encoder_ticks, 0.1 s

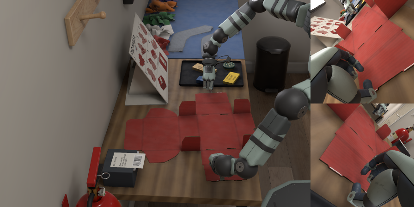R joints 95 53 41 79 7 -46 -120, 485 -268 12, 0 20 -98, 17 96 20, 11, tips 15 23 90, 15 56 91, 5 36 63, -8 34 55. L joints 101 35 -2 67 -56 -42 -78, 496 280 32, 0 -20 -98, -16 97 -20, 10, tips 14 -23 91, 14 -56 91, 5 -37 63, -9 -34 55. Torso joints 716. Base. Camera 634 1405 1105, 5 -82 -57, -100 -3 -5
3134,2654,2518,2944,2123,1528,678,11,15,23,90,15,56,91,5,36,63,-8,34,55,3200,2443,2026,2813,1414,1572,1158,10,14,-23,91,14,-56,91,5,-37,63,-9,-34,55,716,0,0,2048

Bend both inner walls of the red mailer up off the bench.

3096,2638,2524,2912,2100,1522,679,11,15,23,90,15,56,91,5,37,63,-8,34,55,3146,2461,2038,2781,1404,1571,1139,10,14,-23,90,14,-56,91,5,-37,62,-8,-34,55,716,0,0,2048
